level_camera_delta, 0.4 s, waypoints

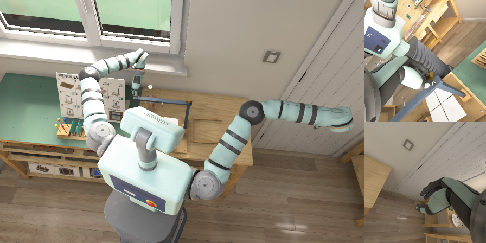R 623 870 566, 0 100 1, 51 -1 86, 22, tips 12 22 104, 20 56 105, 5 57 105. L -170 1124 882, -1 100 -4, 9 4 100, 7, tips 13 -29 104, 20 -49 105, 6 -49 105. Base. Camera 1486, 6 84 54, 100 -7 0

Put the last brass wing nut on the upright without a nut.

R500500500500500500501t500500500i500500500m500500500 L501509499498500499493t501492498i499505498m500503499 B500500500
